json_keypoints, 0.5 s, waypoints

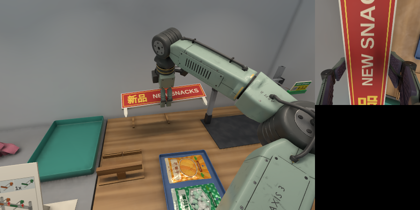R 789 69 1038, 36 7 -93, -88 -31 -37, 79. Base. Head 9 33. Camera 244 13 1349, 83 12 -55, 15 -99 0
{"arm": {"points": [744.9, 61.4, 1149.5, 831.9, 84.9, 1056.0, 745.2, 53.8, 1019.9]}, "base": [0.0, 0.0, 0.000], "head": [0.150, 0.581]}

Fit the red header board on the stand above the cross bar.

{"arm": {"points": [727.8, -107.0, 1232.8, 841.4, -72.6, 1184.9, 786.1, -96.1, 1119.4]}, "head": [0.152, 0.580]}
